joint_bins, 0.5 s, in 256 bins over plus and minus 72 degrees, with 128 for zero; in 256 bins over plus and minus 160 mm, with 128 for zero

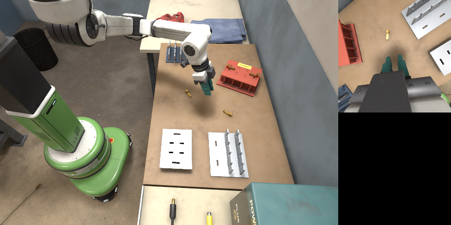R joints -89 58 91 114 -59 -78 -7, 746 131 146, 37 -13 -92, -28 -96 2, 20. Torso joints 562. Base. Camera 699 -463 823, -13 55 -83, 98 18 -3

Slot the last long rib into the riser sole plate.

101 126 127 135 142 117 92 54 128 128 128 128
